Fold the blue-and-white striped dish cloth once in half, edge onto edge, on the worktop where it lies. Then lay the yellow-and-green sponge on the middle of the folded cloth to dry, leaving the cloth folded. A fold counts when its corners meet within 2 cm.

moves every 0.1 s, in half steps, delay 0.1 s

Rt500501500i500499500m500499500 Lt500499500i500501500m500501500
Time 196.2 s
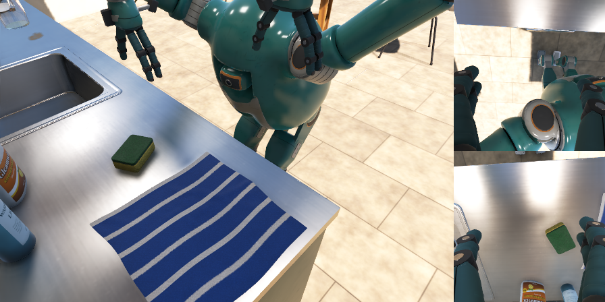C544 R440582420500600501569501427126t500425646i512574647m488574647e410538486 L524567395499600500432499573126t500575645i512426647m488426647e595534393

R503504490498508500500t500509500i500491500m500491500 L496506485500492500500t500491500i500509500m500509500
R505510476496520499500t500512500i500488500m500488500 L490518464500482500500t500488500i500512500m500512500
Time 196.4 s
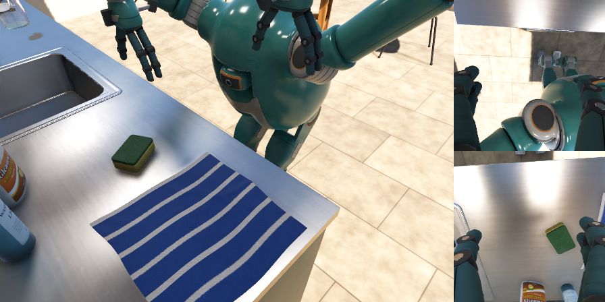C544 R440582419500600500568500427126t500426646i512573647m488573647e410538486 L524567395499600500431500573126t500574646i512427647m488427647e595534393

R509516465496528499500t500511500i500489500m500489500 L487526448500474500500t500489500i500511500m500511500
R509520461496530498500t500508499i500490499m500490499 L485528442500472500500t500491500i500511500m500511500
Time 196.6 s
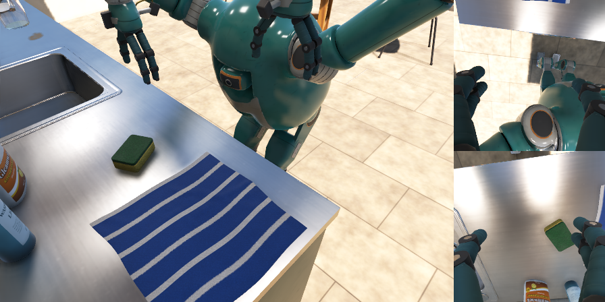C544 R441584416500600499561499421112t500435646i512564647m488564647e410538485 L522570391499600500425499567113t500566646i512436647m488436647e594534392

R509518461496532498500t500507500i500489500m500489500 L485528442500470500500t500493500i500511500m500511500
R511518463494532497500t500506500i500489500m500489500 L485530442500470500500t500494500i500511500m500511500
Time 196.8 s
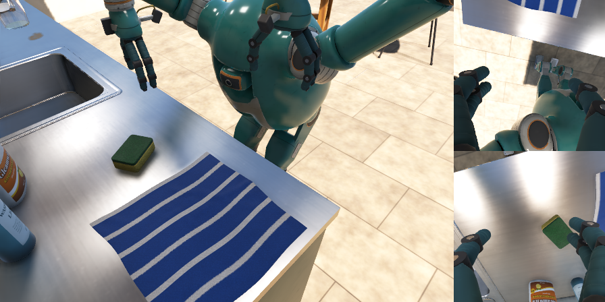C544 R442586412501600498552498415102t500439646i512558647m488558647e412538482 L521573384499600500419499558103t500561646i512441647m488441647e593534391

R511518463494532497500t500506500i500488500m500488500 L485528442500470500500t500494500i500511500m500511500e487510474
R509518463494532497500t500507500i500489500m500489500 L485528442500470500500t500494500i500511500m500511500e485512472
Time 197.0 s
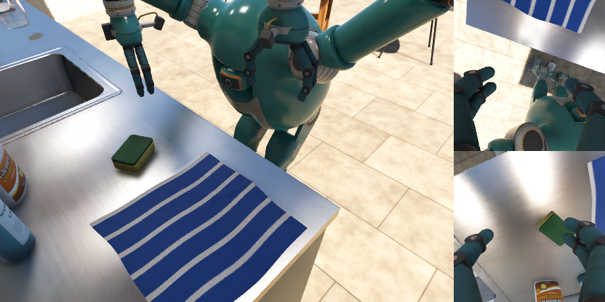C544 R443588408501600496541496409092t500443646i512552647m488552647e413539479 L519576378500600500413499548092t500557646i512448647m488448647e592534389

R509516461494532497500t500507500i500489500m500489500 L485528442498470500500t500493500i500511500m500511500
R509516461494532497500t500508500i500488500m500488500e519498478 L485528442498470500500t500492500i500511500m500511500
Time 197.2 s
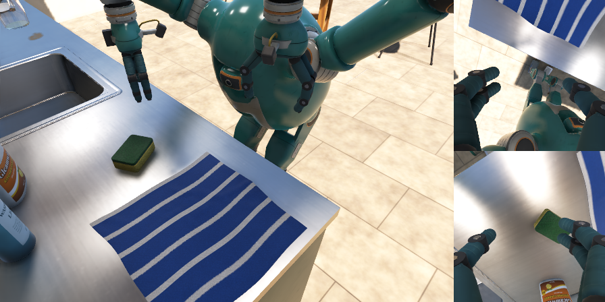C544 R444590404501600494530494405081t500447646i512545647m488545647e414539477 L517579371499600501408499538082t500554646i512454647m488454647e590536386

R509518463494532497500t500509500i500488500m500488500e519498478 L485528444498470500500t500491500i500512500m500512500e480502483
R511518463494530497500t500509500i500488500m500488500e517502478 L485530442500470500500t500491500i500512500m500512500e481510473
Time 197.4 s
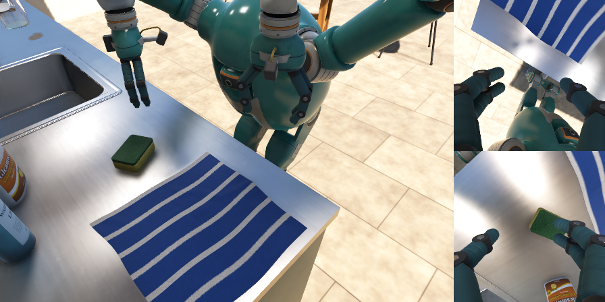C544 R445591400501600492518492402070t500451646i512539647m488539647e416539474 L516582365500600500404500527072t500549646i512460647m488460647e588535385

R511518461495530495500t500509500i500488500m500488500 L486530440500470502500t500491500i500512500m500512500e479506479
R509518461497532496500t500509500i500490500m500490500 L485528442500470500500t500491500i500511500m500511500e475496489
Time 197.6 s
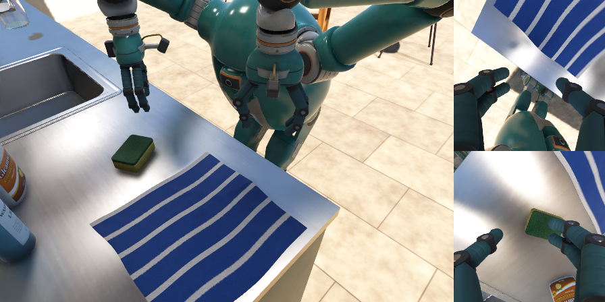C544 R446593396501599490507490401058t500456646i512532647m488532647e418539472 L514585359500600500401500517059t500544646i512467647m488467647e585536382

R509518463497532496500t500512500i500494500m500494500 L485528444498472500500t500489500i500506500m500506500e472500484
R511518463495530495500t500512500i500496500m500496500 L485528442498472500500t500488500i500505500m500505500e473506478
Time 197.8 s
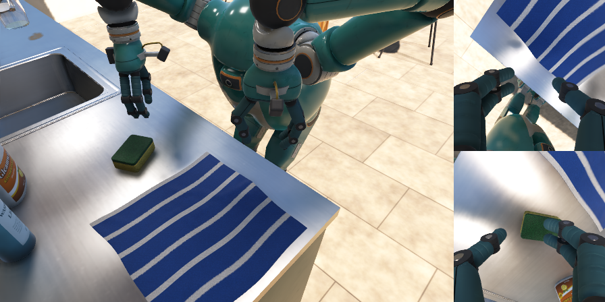C544 R447595391502599488494489401047t500462646i512526647m488526647e420540469 L513588353500600501400500505048t500539646i512474647m488474647e583536381

R509518461495530495500t500512500 L485528442500470500500t500487500e470506480
R509518461495532493500t500506498i500494498m500494498 L485528442500470502500t500494498i500506498m500506498e469508478
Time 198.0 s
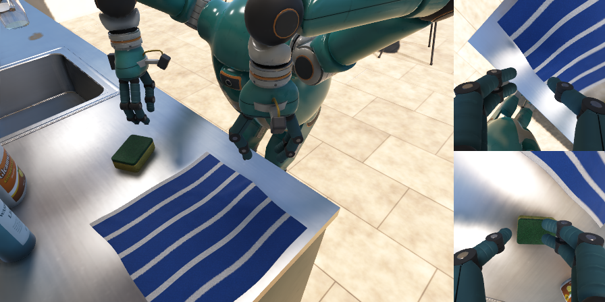C544 R448597387502599486483487402038t500469646i512524647m488524647e422541466 L511591346500600500400500495039t500531646i512476647m488476647e579536379

R511518463495532493500t500517494i500486495m500486495 L485528442498470500500t500483494i500515495m500515495e468508480
R511516463495532493500t500505499i500497499m500497499 L485528442498470500500t500498500i500499500m500499500e464508481
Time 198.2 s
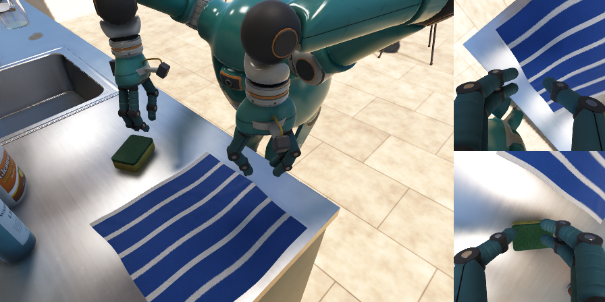C544 R449599383503599484471486405030t500474645i512521646m488521646e424542464 L509594340500600501401500484030t500526645i512479646m488479646e576537377

R509518461495530493500t500500501i500504501m500504501 L485528442500470500500t500500501i500496501m500496501e462512479
R509518461495530493500 L485528442500470502500e463516477
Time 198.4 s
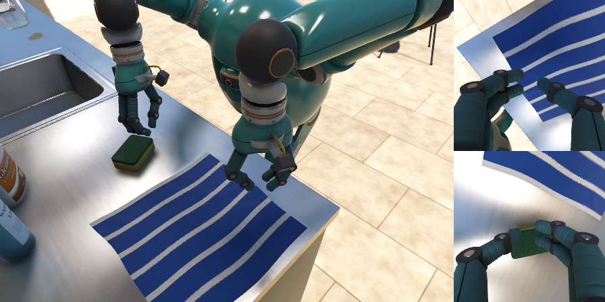C544 R450601379503598482460485410017t500481643i512516644m488516644e426543461 L508598334500600500404500473020t500520644i512483645m488483645e572537375

R511516463495532493500 L484528439498470500500e461518477
R511518463497532494500 L485528442498470500500e456520478
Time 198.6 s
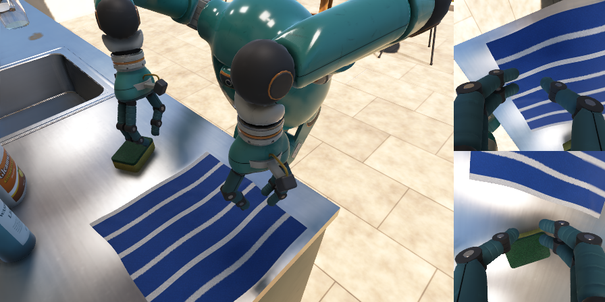C544 R451603375503598480449485415027t500477645i512521646m488521646e428545459 L506601327500600500408500462029t500524645i512478646m488478646e567539372

R509518463497530494500 L485528442500470500500e456524478
R509520461495530491500 L485528442500470500500e454528478
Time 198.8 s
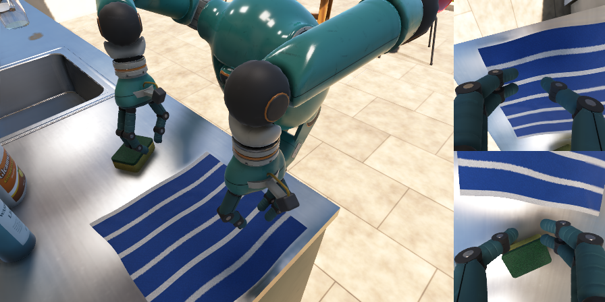C544 R452605371503598479439485422029t500476645i512522646m488522646e430546456 L504604321500600500412500452030t500524645i512477646m488477646e562541370

R509516465495528491500 L487526446498472500500e458528480
R508516471497524494500 L488522454498478500500e464530483
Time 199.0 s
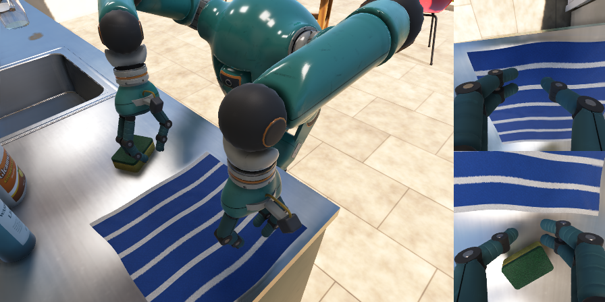C544 R453607366504597477430486430029t500476645i512523646m488523646e433548453 L502607315500600501418501442030t500524645i512477646m488477646e557544367

R507508481497516496500 L492514469498486502500
R503502490 L498506486
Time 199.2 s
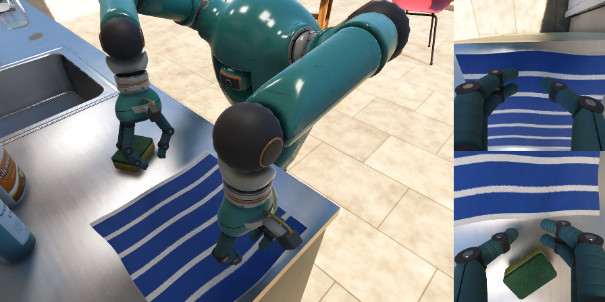C544 R454608363504597476425487436029t500476645i512523646m488523646e435550451 L501609310500600500423500437030t500524645i512477646m488477646e553548365

L500500498500498500500
hold
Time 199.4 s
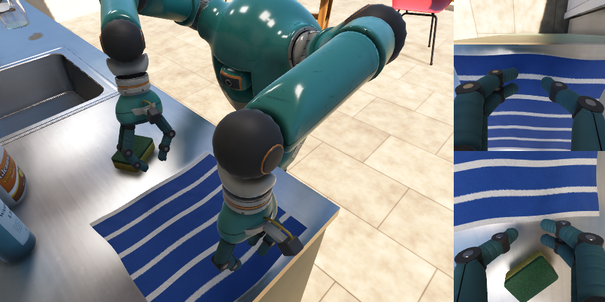C544 R454608363504597475424487437029t500476645i512523646m488523646e435550450 L501609309500600500424500435030t500524645i512477646m488477646e552549365

hold
R500504498 L500504498
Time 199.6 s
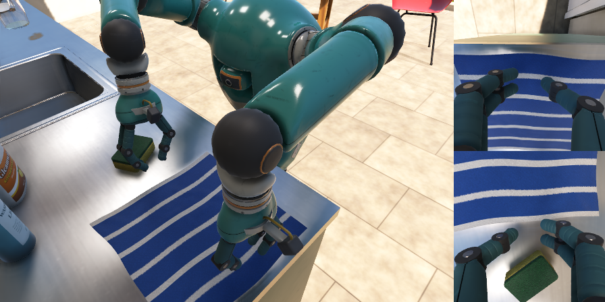C544 R454608363504597475424487437029t500476645i512523646m488523646e435550450 L501609309500600500424500435030t500524645i512477646m488477646e551549365

R507518479498500502500 L491520493
R513538461 L482538486e479526489
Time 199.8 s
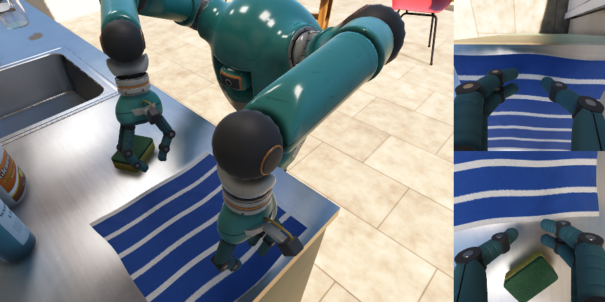C544 R454609362504597475424487437029t500476645i512523646m488523646e435551450 L501610309500600500424500435030t500524645i512477646m488477646e551549365

R513552461496500501500 L482550486500498500500e482532486
R508554473 L489554489
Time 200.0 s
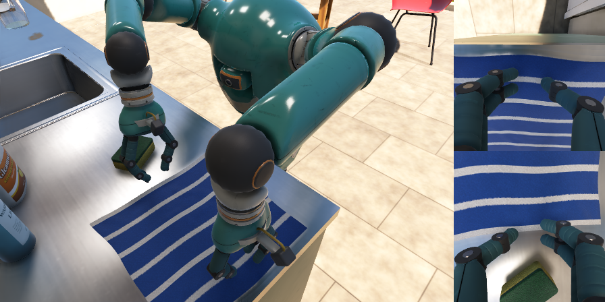C544 R456614358504596474424486437029t500476645i512523646m488523646e438554447 L499615307500600500424500435030t500524645i512477646m488477646e549551364

R504546486 L494544497
R501534496498498500500 L498532500
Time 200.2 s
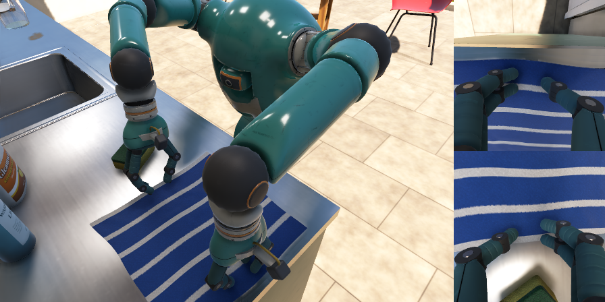C544 R456620355503596473424485437029t500476645i512523646m488523646e440558445 L498621307500600500424500434030t500524645i512477646m488477646e547554362

R500518500 L500522502
R498510498t500499501 L500522500
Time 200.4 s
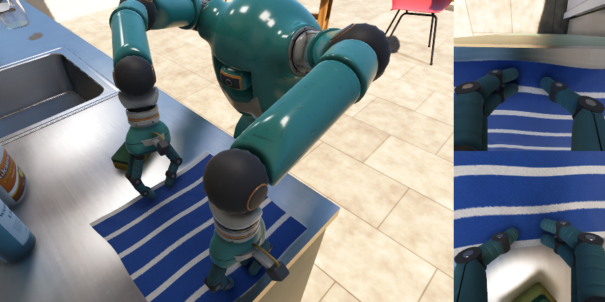C544 R457622355504596472424484437028t500477645i512523646m488523646e440560444 L497621307499600499425499434029t500524645i512478646m488478646e547555362

Lt500498500i500500501m500501501
Lt500494499i500504500m500504500
R498510500t500497501 L502520502t500489497i500507499m500508499
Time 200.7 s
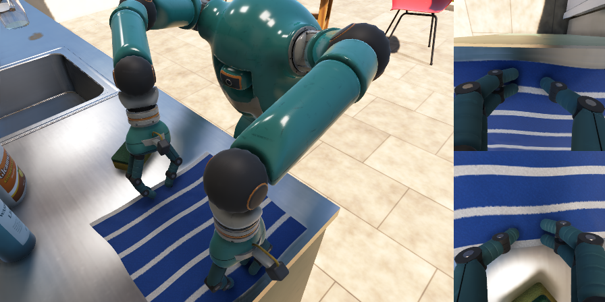C544 R457622355504596472424484437028t500477645i512523646m488523646e439560444 L497621307499600499425499434029t500523645i512478645m488478646e547555362

R499510510506500501500 L502514514i500508498m500508498
R499510524514500502500t500496502 L504508529t500495499i500504500m500504500
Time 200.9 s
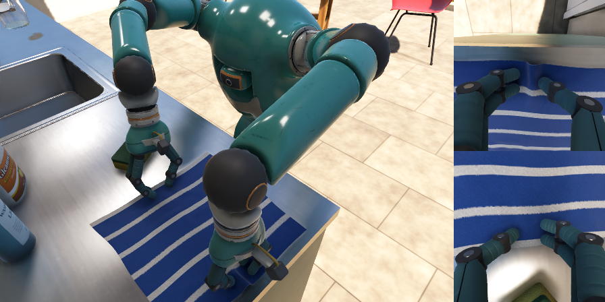C544 R457622355504596472424485437027t500478645i512523646m488523646e439560444 L497621307500600500424500434021t500519644i512481645m488481645e547555362

R501510538518500500500 L505504543t500500501
R504510549520498499500t500494503 L503504553t500503502i500498502m500498502
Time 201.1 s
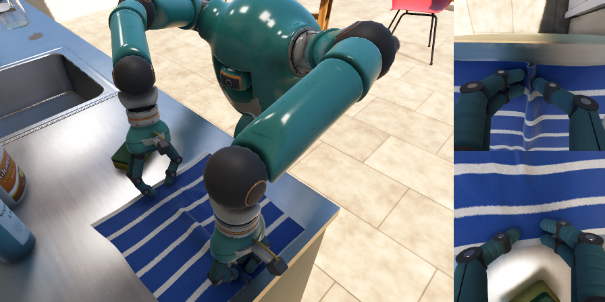C544 R457622357504597476424487436026t500479644i512523646m488523646e439560445 L498622310500600500425500434009t500513642i512486643m488487643e550553363

R504510547520498499500t500492503 L504504549t500503502i500497502m500497502
R503510537518498500500t500491503e499494504 L505506539t500503502
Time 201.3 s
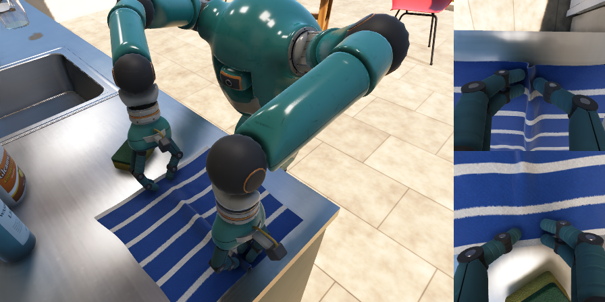C544 R457622362505598482424492435025t500480644i512523646m488523646e438559445 L498621315500600500424500434011t500514643i512486644m488486644e554551363

R503510523t500491502e502494498 L503506523
Rt500491502e502496498 L503506510
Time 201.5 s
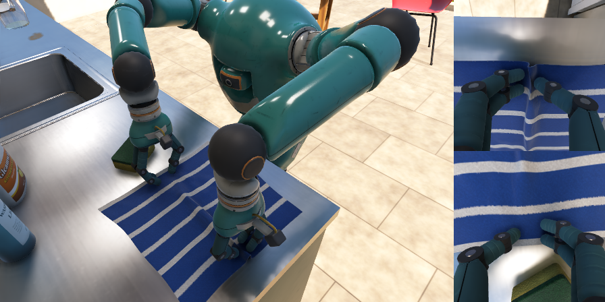C544 R457622366505599488424496435026t500479645i512523646m488523646e438558446 L498621319500600500425499434012t500515643i512485645m488486645e557550364

R499510504502500500500t500491502m500501501 Lt500502501i500498501m500498501
Rt500491502
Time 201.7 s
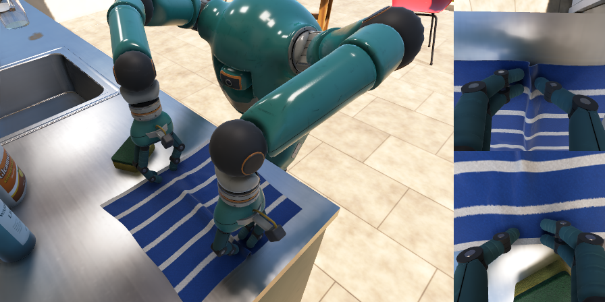C544 R457622367505599490424497435028t500478645i512523646m488522646e438558446 L498621320500600500425499434014t500516644i512485645m488485645e558550364

Rt500500502i500497501m500498501 Lt500500501i500500501m500500501
R502512502t500504500i500496500m500496500 L502508500t500490497i500507498m500507498
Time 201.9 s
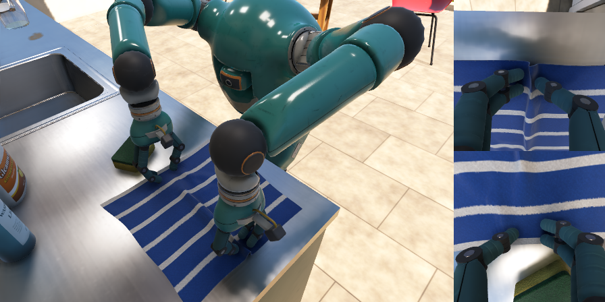C544 R457622367505599490424497435028t500477645i512523646m488522646e438558446 L499621320500600500425500434014t500516644i512485645m488485645e558550364

Rt500505500m500496500 Lt500480490i500515494m500515494
Rt500506500i500495500m500495500 Lt500474486i500520491m500521491
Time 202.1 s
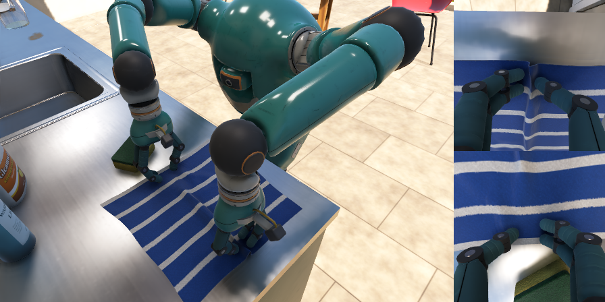C544 R458622368505599490424497435026t500478646i512521647m488521646e438558446 L499621320500600500425500434011t500514644i512486645m488486645e558550364

R498510500i500495500 Lt500480489i500517493
R498510500500500502500t500505500m500496500
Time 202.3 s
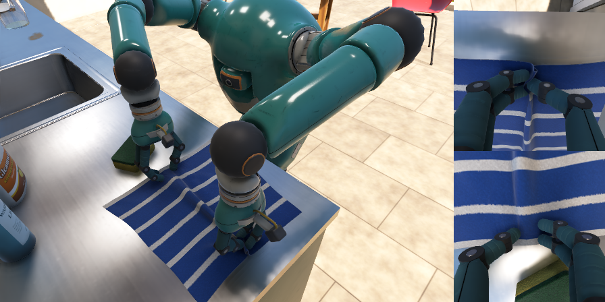C544 R458622368505599490424498435022t500480646i512519646m488518646e438558446 L499622320500600500425500434000t500505640i512492642m488493642e558550364

R498512500t500506499i500495500m500496500 Lm500515493
Rt500506499i500495500m500496500 Lt500482490i500516493
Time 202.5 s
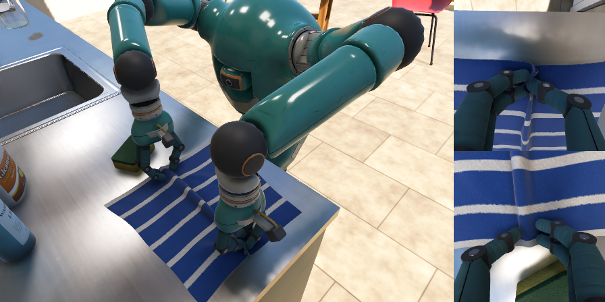C544 R458622368505599490424498435017t500482646i512516647m488516646e438557446 L499622320500600500425500434000t500505640i512492643m488494643e558550364

R496510498t500506500i500495500m500496501 L498502498
R496510498500500502500t500505500i500495500m500496501 Lt500481489i500517493m500516493
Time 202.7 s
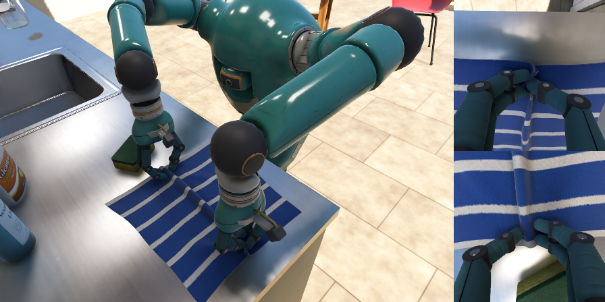C544 R458622368505599490424497435012t500485645i512513647m488514646e438557446 L499622320500600500425500434000t500505641i512493643m488494643e558550364

Rt500504500i500495500m500497501 L500504500i500517492m500516492
Rt500505500i500495500m500496500
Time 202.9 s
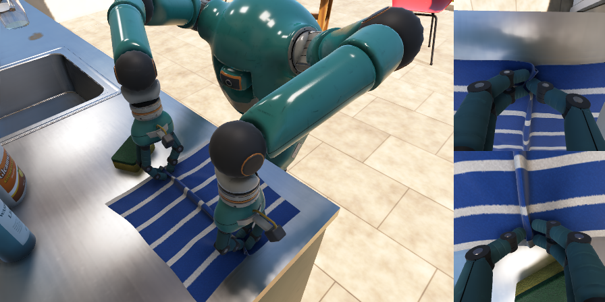C544 R458622368504599490424497435007t500487646i512511647m488511646e438557446 L499622320500600500425500434000t500505641i512492644m488494644e558550364

Rt500505500i500495500m500496500 L500504498t500480488i500518492m500517492
Rt500505500i500494500m500496501
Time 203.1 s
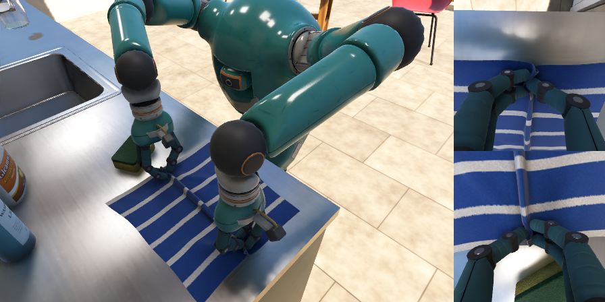C544 R457622368504599490424496435003t500489646i512509647m488510646e438557446 L499622320500600500425500434000t500505641i512493644m488494644e558550364

R500510500t500506499i500493499m500496500
R500500500t500501499i500491498m500495500 L500492498m500517491
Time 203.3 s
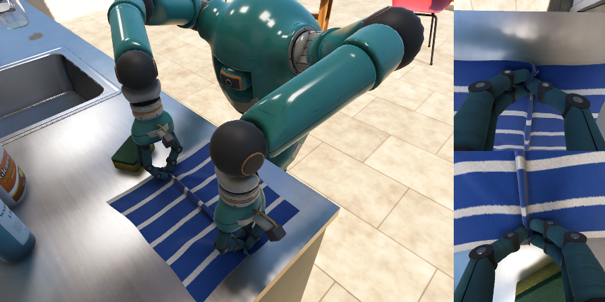C544 R458622368504599490424496435001t500490646i512509648m488508647e438557446 L499621320500600500425500434000t500505641i512493644m488494644e558550364

R500484500i500496498m500495500 L500476498t500479487i500518491
R500460500m500495500 L500456498
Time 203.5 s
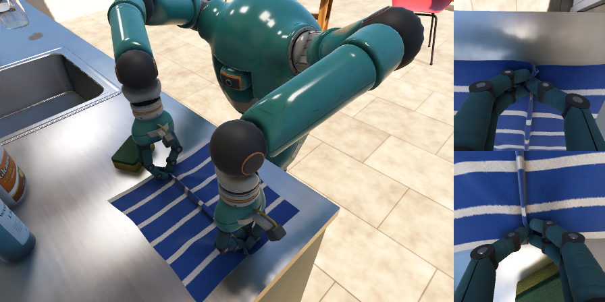C544 R458622368504599490424497435000t500490646i512508649m488505647e438557446 L499621320500600500424500434000t500505641i512493644m488494644e558550364

R500446502t500509497i500491496m500497498 L500446500
R500464502t500520490i500483492m500489493 L500464502
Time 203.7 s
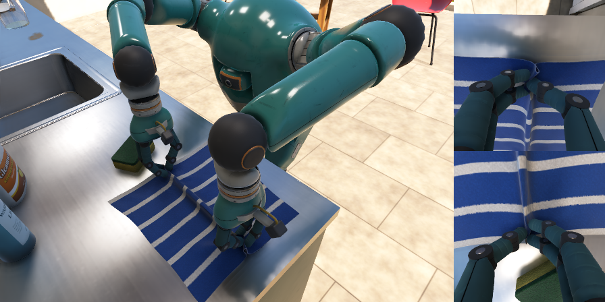C544 R458618368504599490424497435000t500489646i512507648m488503647e439556446 L499617320500600500425500434000t500505641i512493644m488494644e558549365

R500488500t500529483i500477487m500481488
Rt500530481i500476486m500478487
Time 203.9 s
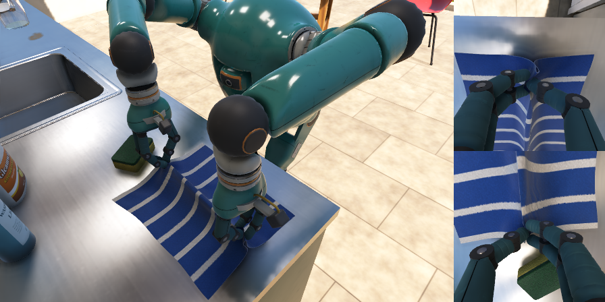C544 R458614368504599490424496435000t500491645i512503647m488503646e439554447 L499612320500600500425500434000t500505641i512493644m488494644e558547365

hold
hold
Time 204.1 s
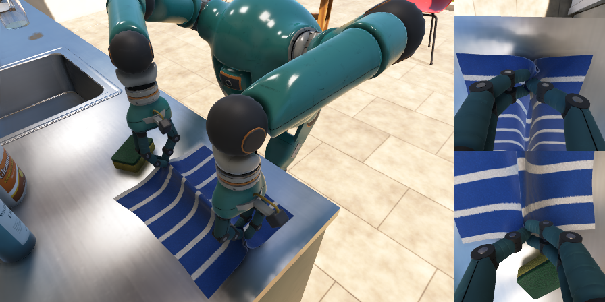C544 R458614368504599490424496435000t500493645i512502646m488503646e439554447 L499612320500600500425500434000t500505641i512493644m488494644e558547365

hold
hold
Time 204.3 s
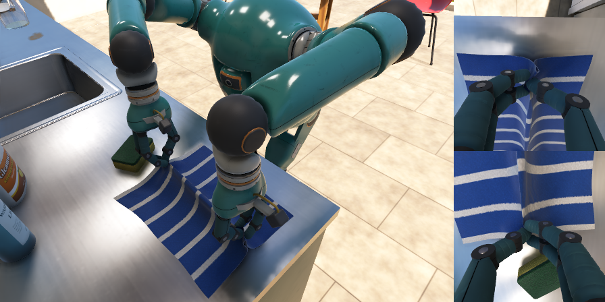C544 R458613368504599490424496435000t500494645i512502646m488503646e439554447 L499612320500600500425500434000t500505641i512493644m488494644e558547366

R498484498489500509500 L500484498496500503500
R499468496480502518500 L499468496491500507500
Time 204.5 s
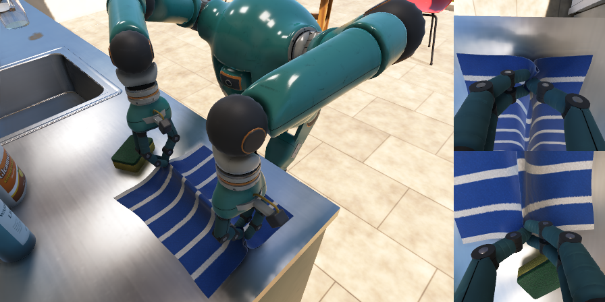C544 R458613368503599489424495435000t500494645i512502646m488503646e439554447 L499612320500600500425500434000t500505641i512493644m488494644e558547366

R499458496475502521500e502442529 L497458492489500509500
R497460490475502521500 L494460483491500507500
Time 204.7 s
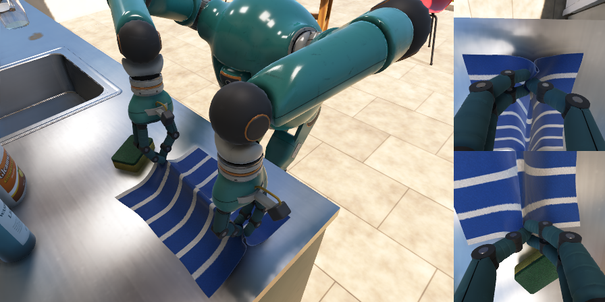C544 R457609367496598480425484436000t500494645i512502646m488503646e439549449 L498608320497600496425495435000t500505641i512493644m488494644e560546366

R491458479475502521500 L491460477491500507500
R487458472475502521500 L486456470491500507500
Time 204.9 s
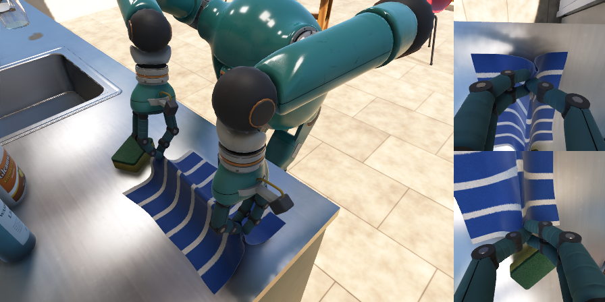C544 R457605365488595471426472439000t500494645i512502646m488502646e440544452 L498603318494600493425491435000t500505641i512493644m488494644e561546367

R486450466475502521500 L485448462491500509500
R483446459477502521500e516492500 L481444457491500507500
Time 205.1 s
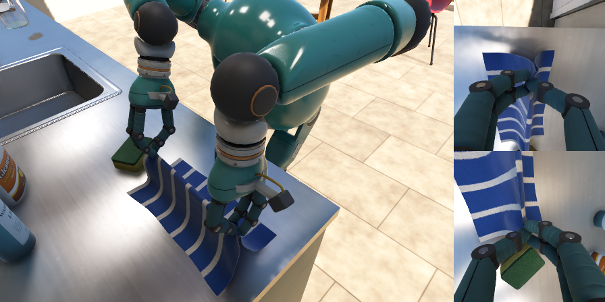C544 R455600362480591463428461442000t500494645i512501646m488502646e441540454 L496598314491599490425487435000t500505641i512493644m488494644e560545367

R483444459482500518500 L483444458491500505500
R486446466486500512500 L485446464493500505500
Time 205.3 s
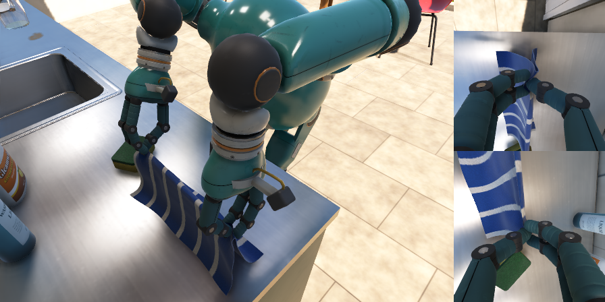C544 R453594357473586456431451446000t500494645i512501646m488502646e443539454 L494592309489598486425482436000t500505641i512493644m488494644e556544368

R493450479489500509500 L493450477496500503500
R499464492 L501462490
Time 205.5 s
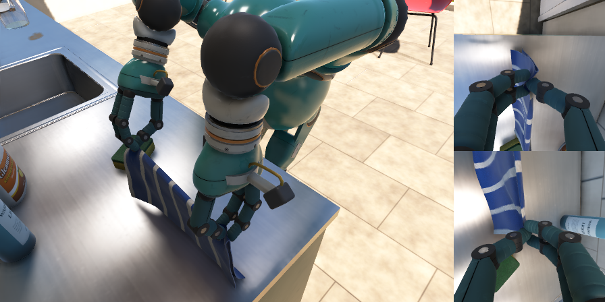C544 R451588353470582452433446449000t500494645i512501646m488503646e445539453 L492586306487598485426480436000t500505641i512493644m488494644e552543368

R509492507502500500500 L511492506496500503500e534500498
R520522517508502497500 L522522517493500509500
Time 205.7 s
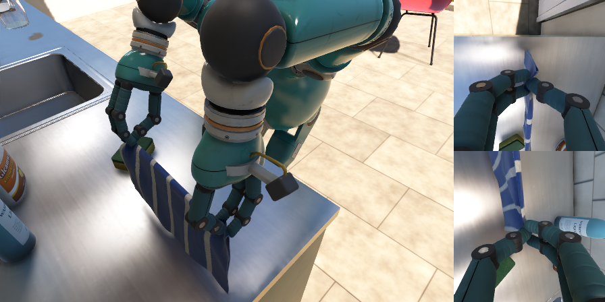C544 R452584353469582451434445449000t500494645i512501646m488502646e446538453 L493583306486598484426479436000t500505641i512493644m488494644e549542369

R535542529513502496500e495510495 L537542529491500511500
R544550536513500496500e488512496 L545554540493500511500
